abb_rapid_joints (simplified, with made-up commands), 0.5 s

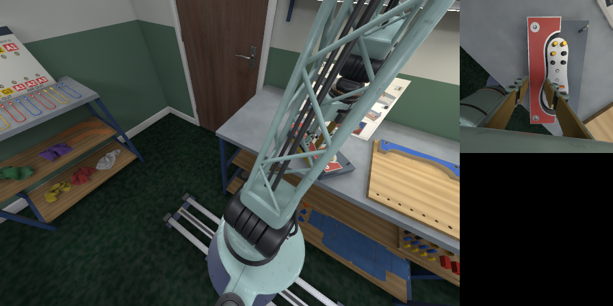R joints 97 14 139 0 27 -48, -23 -454 81, 0 0 -100, -76 -65 0, 45. Torso joints 21. Base. Camera 23 147 595, 36 -52 -77, -83 -56 0
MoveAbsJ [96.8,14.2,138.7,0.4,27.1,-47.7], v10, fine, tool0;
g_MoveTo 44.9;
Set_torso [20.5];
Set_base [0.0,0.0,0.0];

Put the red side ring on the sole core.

MoveAbsJ [96.9,14.8,139.2,0.7,25.8,-48.0], v20, fine, tool0;
g_MoveTo 35.3;
